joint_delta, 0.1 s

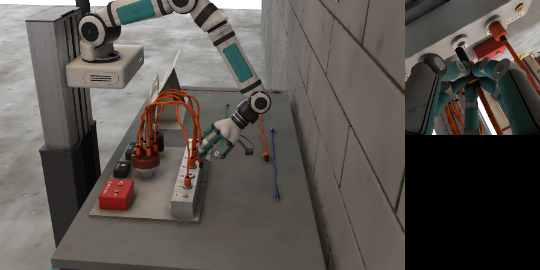R joints 16 62 85 -26 76 164, 450 -218 143, -70 -24 -68, -65 -18 74, 18, tips 0 -17 145, 13 -5 146, 10 14 146, -11 12 146, -14 -5 146. Torso joints 867. Base. Camera 572 -1530 832, -9 90 -42, 100 10 0

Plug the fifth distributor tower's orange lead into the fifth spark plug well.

R522510521498497501485t500503499i492503495m496495497r506495496l506502497 B500500500
